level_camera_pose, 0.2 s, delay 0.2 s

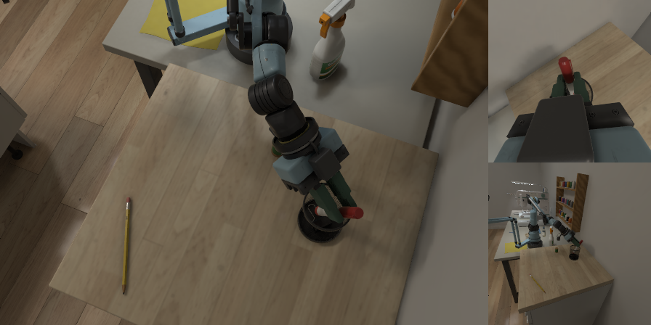R 141 679 199, 52 64 -57, -74 0 -67, 19. Camera 809, -1 93 38, 100 1 0
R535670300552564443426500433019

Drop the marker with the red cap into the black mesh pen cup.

R535671300552564443426500433040
